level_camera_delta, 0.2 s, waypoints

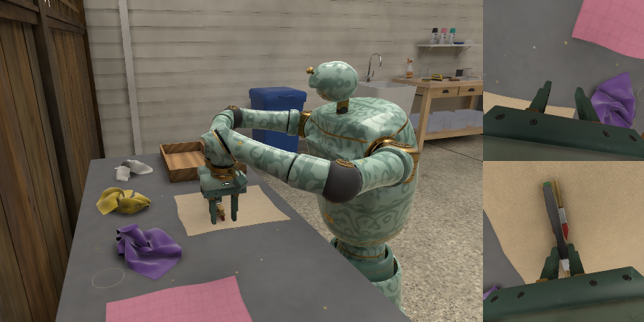R -91 520 1080, 1 100 -1, 94 0 33, 17. L -48 441 802, -1 100 0, -95 -1 -32, 44. Base. Camera 563, 0 33 94, 100 0 0

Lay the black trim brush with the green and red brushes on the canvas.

R500503500500500500493 L500500500 B500500500
